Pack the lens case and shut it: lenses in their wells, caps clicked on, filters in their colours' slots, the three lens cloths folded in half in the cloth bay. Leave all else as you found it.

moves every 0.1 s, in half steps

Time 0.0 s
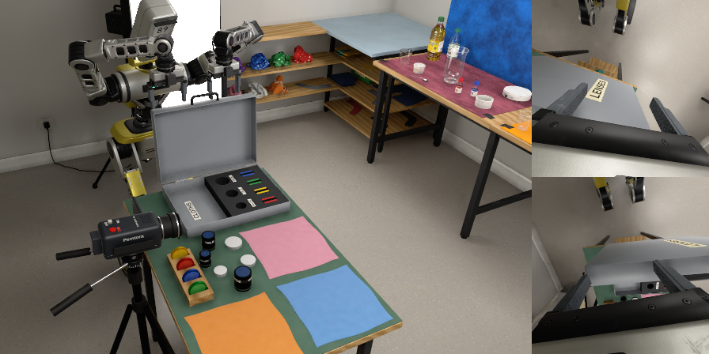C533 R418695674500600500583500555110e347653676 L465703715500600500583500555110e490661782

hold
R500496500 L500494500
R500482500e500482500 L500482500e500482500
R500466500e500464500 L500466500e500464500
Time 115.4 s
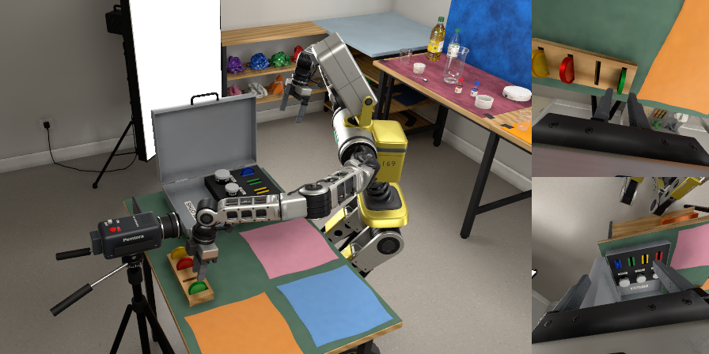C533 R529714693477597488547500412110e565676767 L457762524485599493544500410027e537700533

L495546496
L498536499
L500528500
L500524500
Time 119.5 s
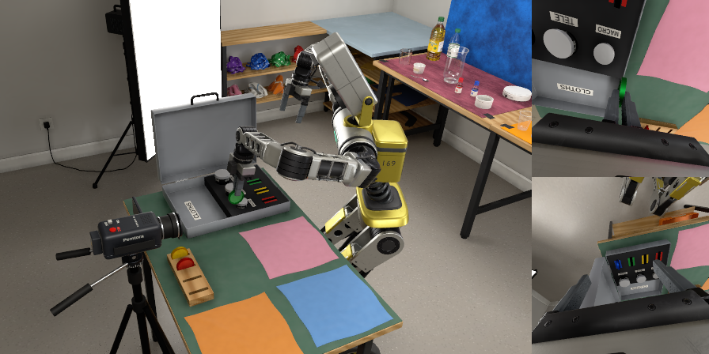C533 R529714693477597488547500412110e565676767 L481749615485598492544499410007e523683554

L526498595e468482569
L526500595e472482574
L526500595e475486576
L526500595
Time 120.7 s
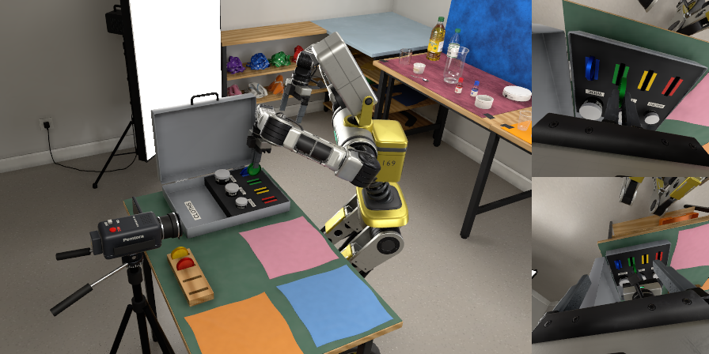C533 R529714693477597488547500412110e565675767 L496755666484598492543500410007e512681601

L502526507
L502524504
L500520503
L499512502
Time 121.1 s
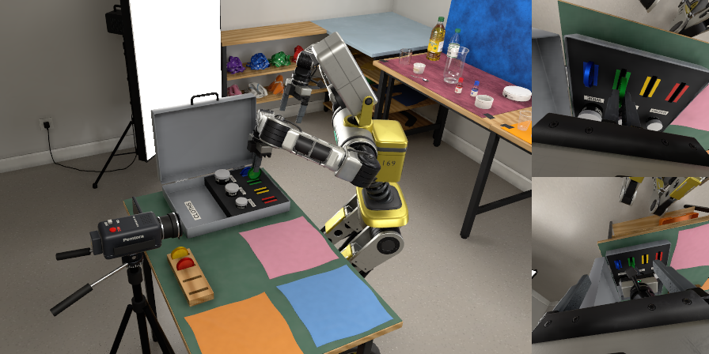C533 R529714693477597488547500412110e565675767 L496760667484598492543500410007e512684602

hold
L500500500
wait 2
L500508500
L502518501
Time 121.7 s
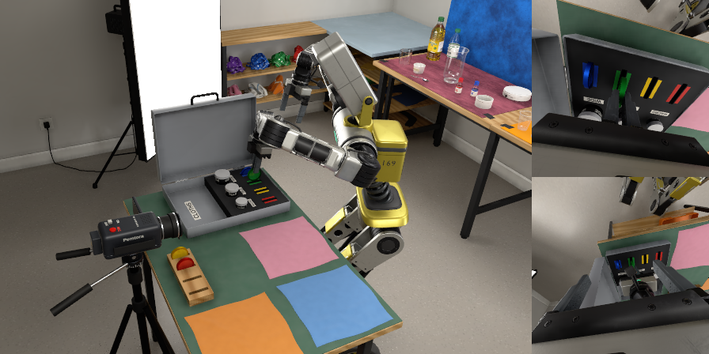C533 R529714693477597488547500412110e565675767 L496761667484598492543500410007e511684602

L502522501
L500522500
L501524498
L501524498
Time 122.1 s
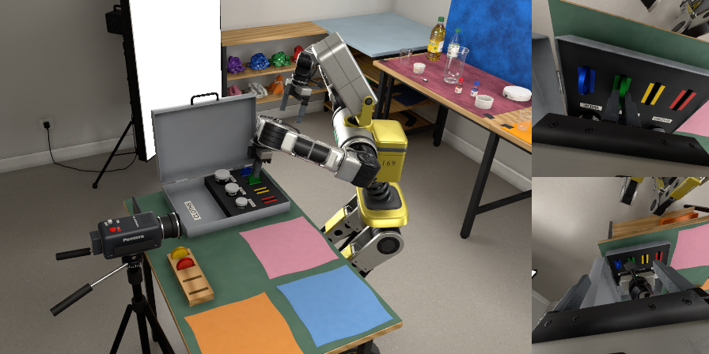C533 R529714693477597488547500412110e565675767 L496766667484598492543500410007e511687603

L500520500
L499518502
L500512500
hold
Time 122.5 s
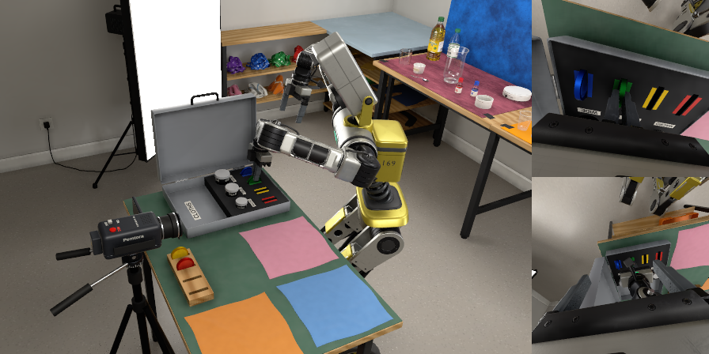C533 R529714693477597488547500412110e565675767 L496769667484598493543500410007e510689604

hold
L500502500498498499517
hold
L500500500500500500500
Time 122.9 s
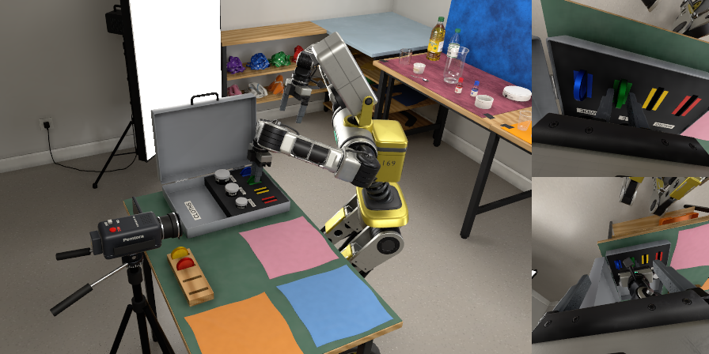C533 R529714693477597488547500412110e565675767 L496770667485598492544499410024e510689604

hold
hold
hold
hold
L500488500
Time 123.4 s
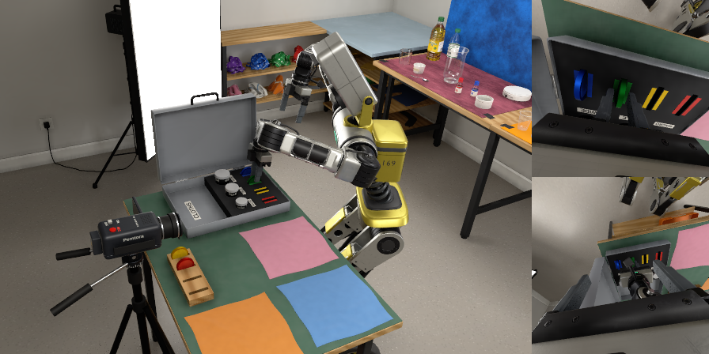C533 R529714693477597488547500412110e565675767 L496769667484598492544500410024e510689604

L500474500
L500460500
L498452496
L489442482
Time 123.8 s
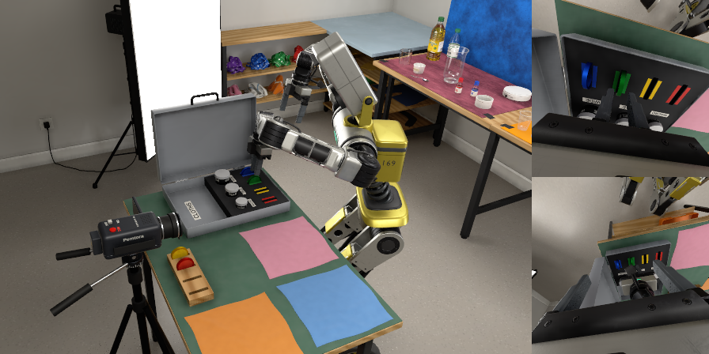C533 R529714693477597487547500412110e565675767 L496760666484598492544500410024e511685602

L479442464
L467462440
L456486422e503492430
L452500414e505498426
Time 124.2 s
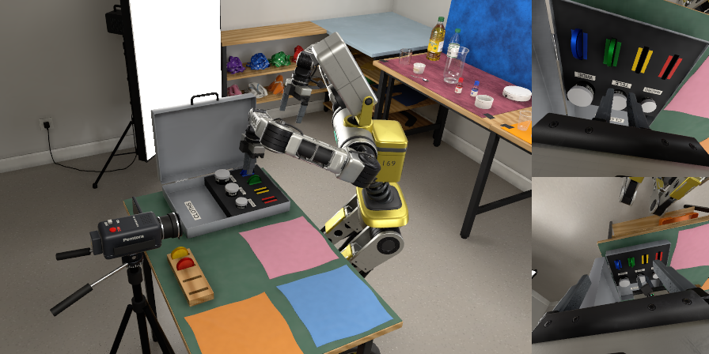C533 R529714693477597487547499412110e565676767 L488753652484598493544500410024e512681590

L452502414e507502428
L454502415e507506430
L454502415e510508433
L452502414e512512437
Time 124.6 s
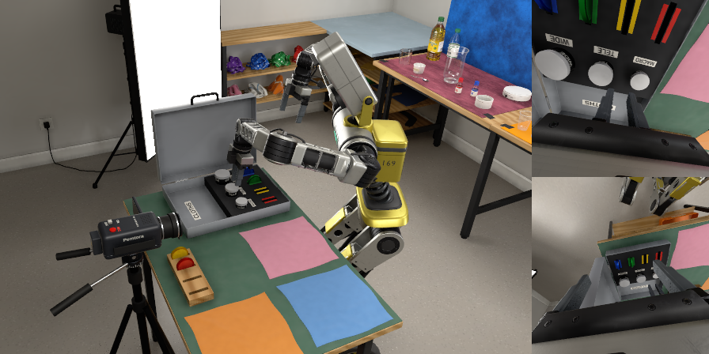C533 R529714693477597487547500412110e565675767 L478754633484598493544500410024e514682575

L452502414500500500503e514512441
L452500414e515512446
L454500415e516512452
L452502414e515514456
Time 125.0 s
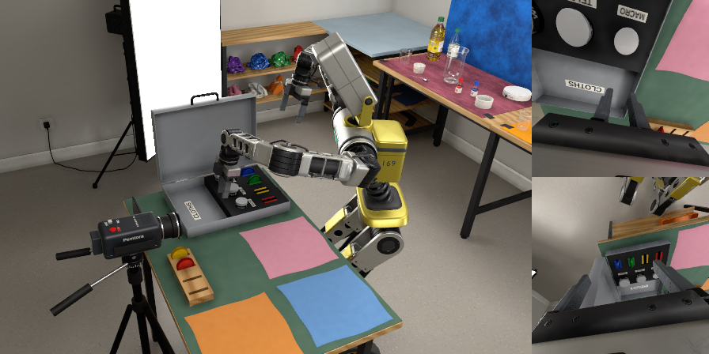C533 R529714693477597487547500412110e565676767 L467754615485599493543500410027e517685562

L452502414e513514462
L454500415
L454500415
L452502414
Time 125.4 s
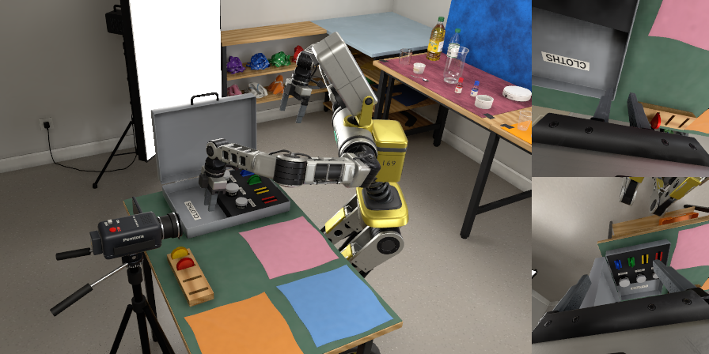C533 R529714693477597487547500412110e565675767 L457754596484599493543500410027e520689555

L452502414
L454500415
L454500415
L453502417
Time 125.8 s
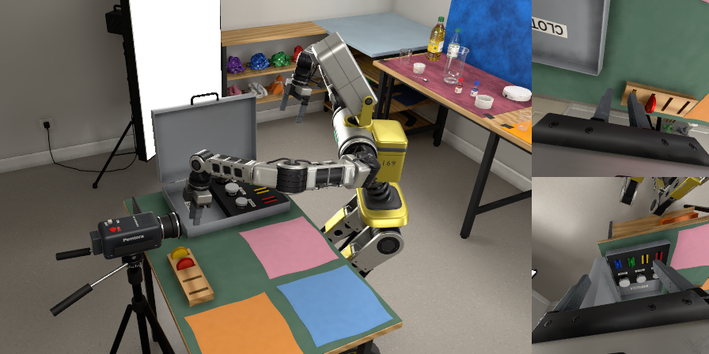C533 R529714693477597488547500412110e565675767 L447754577485599493544500410027e521693551

L453504417
L458520426
L466538439
L478548466
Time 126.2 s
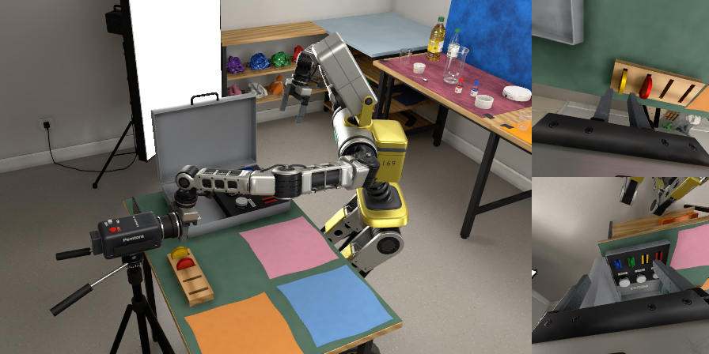C533 R529714693477597488547500412110e565675767 L439760562485599493544500410027e518698554

L490548487
L496542499
L497534500
L500528500
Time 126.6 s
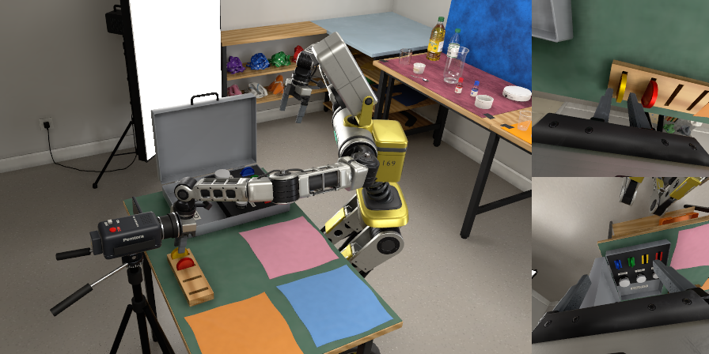C533 R529714693477597488547500412110e565675767 L438768561484599493543500410027e517703555

L500522500
L500514500
L500506500
hold
hold
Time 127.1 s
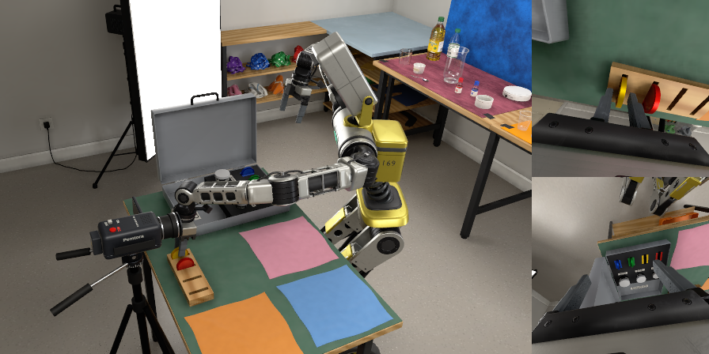C533 R529714693477597488547500412110e565675767 L438771561484598493543500410027e517705555

hold
L500500500500500500473
hold
hold
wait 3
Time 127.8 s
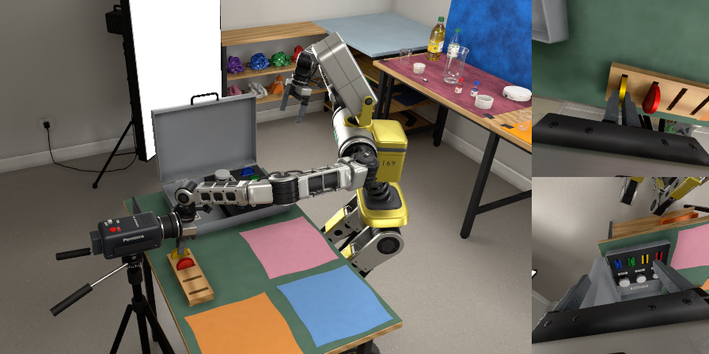C533 R529714693477597488547500412110e565675767 L438771561484598493543500410007e517705555

L500488500
L500476500
L500468500e500476503
L500464500e498480503
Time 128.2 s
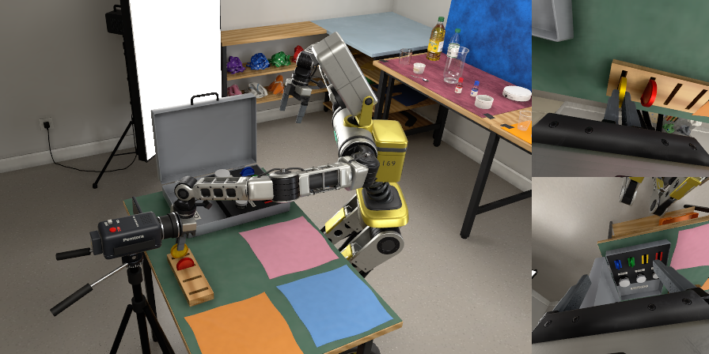C533 R529714693477597488547500412110e565676767 L438766561484598492543500410007e517702555

L499452502e500478503
L503444502
L514436518
L527436538
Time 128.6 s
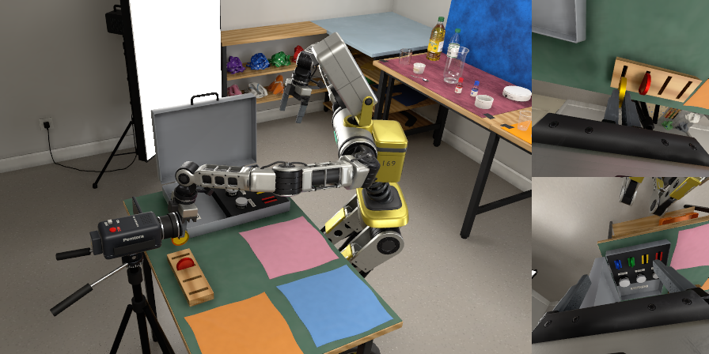C533 R529714693477597488547500412110e565676767 L440753564484598493544500410007e518696554

L541458558
L553484572
L558498576
L560500577
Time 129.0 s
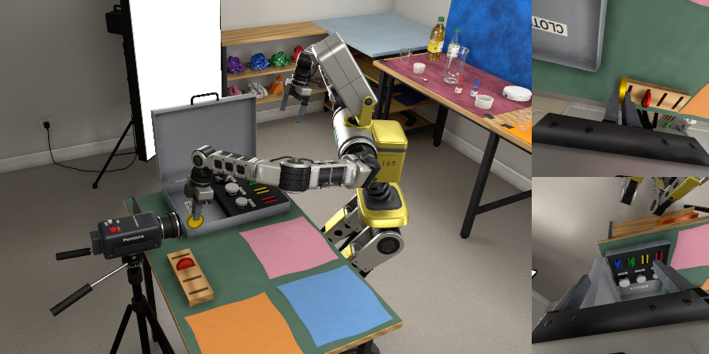C533 R529714693477597488547500412110e565676767 L451750580484598492544500410007e523690550

L558500579
L557500578e502480507
L556500579
L558500579
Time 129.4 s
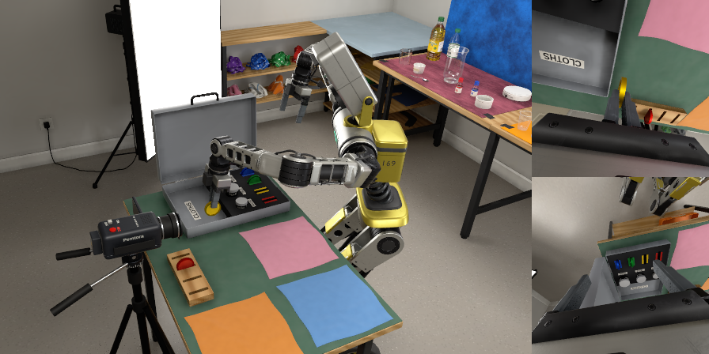C533 R529714693477597488547500412110e565676767 L463750597484598492544500410007e524686551

L558498579
L557500578
L556500579
L556498579e486478539
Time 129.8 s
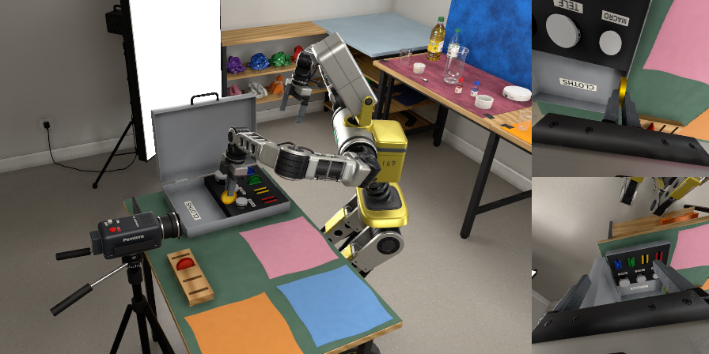C533 R529714693477597488547500412110e565676767 L476749614484598492544500410007e521683556

L557498578e486476545
L557500578
L558500579
L558498579
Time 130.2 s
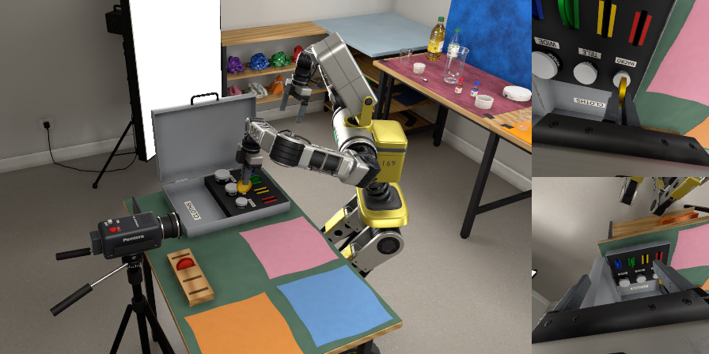C533 R529714693477597488547500412110e565676767 L489749631484598492544500410007e518679567

L557500578
L555502576
L551510568e489490564
L542520557e491496558
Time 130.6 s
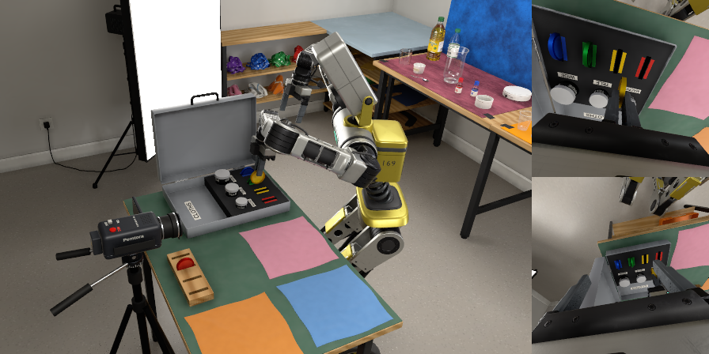C533 R529714693477597488547500412110e565675767 L500751647484598492544500410007e515677580

L527528538e492504541
L512530521
L504528511
L502526507
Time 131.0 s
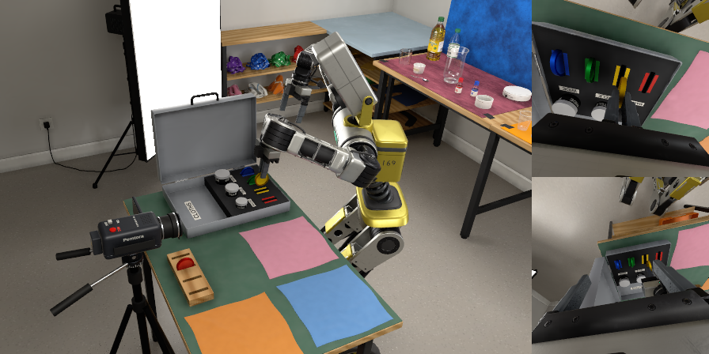C533 R529714693477597488547500412110e565675767 L503757651484599493544500410007e513678587

L502522504
L500518503
L499512502
L500506500
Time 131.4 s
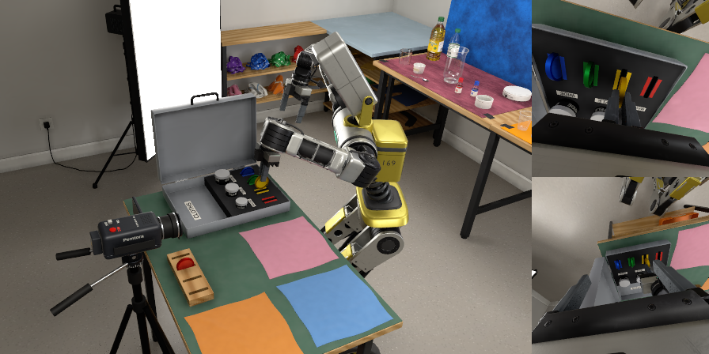C533 R529714693477597488547500412110e565675767 L503760652484598493544500410007e512680589

hold
hold
hold
L500508500
L502516501
